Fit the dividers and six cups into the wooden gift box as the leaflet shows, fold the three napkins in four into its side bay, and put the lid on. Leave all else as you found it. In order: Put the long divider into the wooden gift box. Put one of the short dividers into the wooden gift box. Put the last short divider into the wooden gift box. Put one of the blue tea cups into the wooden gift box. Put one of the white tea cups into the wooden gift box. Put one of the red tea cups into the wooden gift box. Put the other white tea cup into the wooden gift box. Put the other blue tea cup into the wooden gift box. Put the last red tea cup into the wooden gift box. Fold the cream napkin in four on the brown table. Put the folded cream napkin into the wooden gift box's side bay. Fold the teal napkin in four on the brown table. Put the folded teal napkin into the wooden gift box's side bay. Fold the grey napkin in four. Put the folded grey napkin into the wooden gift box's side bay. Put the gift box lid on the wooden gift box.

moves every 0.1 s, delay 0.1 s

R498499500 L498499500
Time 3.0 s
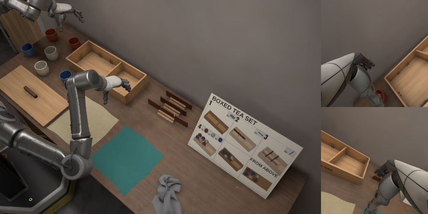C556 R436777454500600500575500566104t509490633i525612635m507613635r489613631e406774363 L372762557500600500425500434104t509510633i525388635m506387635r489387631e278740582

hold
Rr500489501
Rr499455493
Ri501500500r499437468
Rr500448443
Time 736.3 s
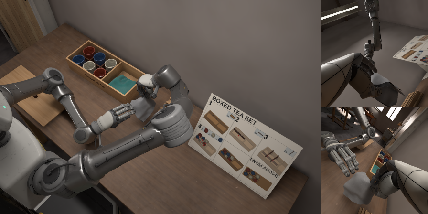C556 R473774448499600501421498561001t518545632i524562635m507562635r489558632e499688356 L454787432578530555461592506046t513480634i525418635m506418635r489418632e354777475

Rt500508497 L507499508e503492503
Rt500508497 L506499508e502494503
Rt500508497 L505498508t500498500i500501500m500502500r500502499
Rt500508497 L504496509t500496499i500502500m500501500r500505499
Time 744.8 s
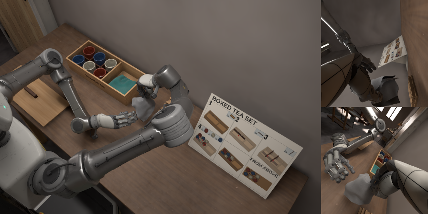C556 R473774448499600501421498561001t518545632i524562635m507562635r489558632e499688356 L454791433581519555444554563069t512492633i525407636m506406635r489406631e357753486

Rt500508497 L507497505500501500500
Rt500508497 L508498505e504492501
Rt500508497 L508498506
Rt500508497 L508497505
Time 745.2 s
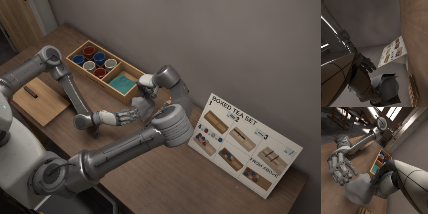C556 R473773448499600501421498561001t518545632i524562635m507562635r489558632e499688356 L457791436582519554445554564069t512492633i525407636m506406635r489406631e358750486

Rt500508497 L508497505
Rt500508497 L507497505
Rt500508497 L506496504
Rt500508497 L506494504
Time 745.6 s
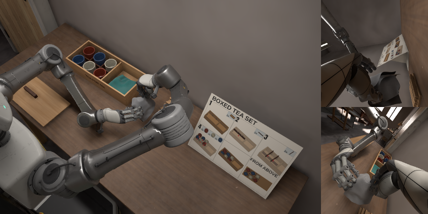C556 R473774448499600501421498561001t518545632i524562635m507562634r489558632e499688356 L461790438582519555445554564069t512492633i525407636m506406635r489406631e359749486

Rt500508497 L505492504
Rt500508497 L503493503
Rt500508497 Le503495500
Rt500508497
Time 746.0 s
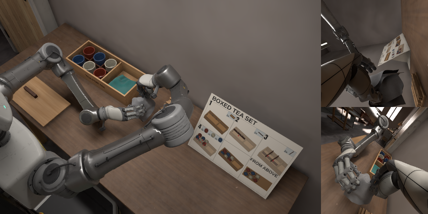C556 R473774448499600501421498561001t518545632i524562635m507562635r489558632e499688356 L463787440582519554445554564069t512492633i525407636m506406635r489406631e360747486

Rt500508497
Rt500508497
Rt500508497
Rt500508497
Rt500508497
Rt500508497
Rt500508497
Rt500508497 L499498500
Rt500508497 L500498500501500500500
Rt500508497 L502496501502500501500
